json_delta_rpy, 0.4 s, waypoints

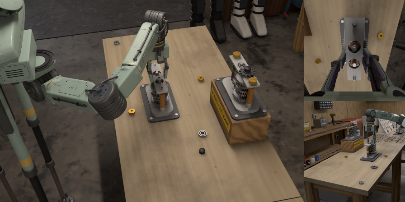R 665 18 145, 1 0 -100, -100 2 -1, 45. Base. Camera 459 -1108 1054, 11 73 -68, 98 -19 -4

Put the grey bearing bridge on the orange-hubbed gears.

{"arm": {"position": {"x": 0.0, "y": -0.1, "z": -2.6}, "grip": 0.50}, "base": {"forward": 0.2, "left": -0.1, "turn_left": 0.0}}
